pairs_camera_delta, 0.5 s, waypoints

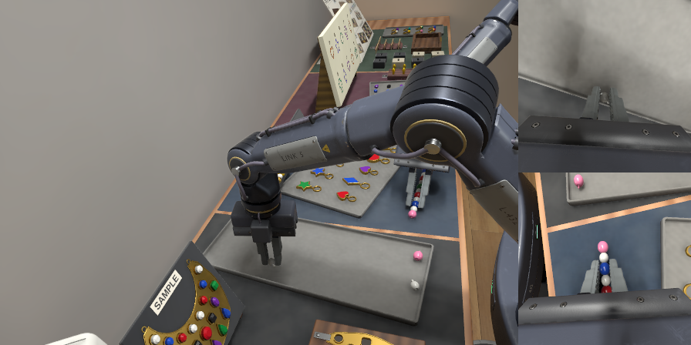R 343 64 909, -15 99 3, -87 -15 46, 15. L 24 162 791, 14 84 53, 97 -2 -22, 14. Base. Camera 1440, -14 -84 -53

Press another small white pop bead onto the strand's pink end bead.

R: position x=+0 y=+0 z=+0 grip=-15 | L: position x=+9 y=-21 z=+28 rotation rx=+5.9 ry=+33.6 rz=+21.3 grip=-3
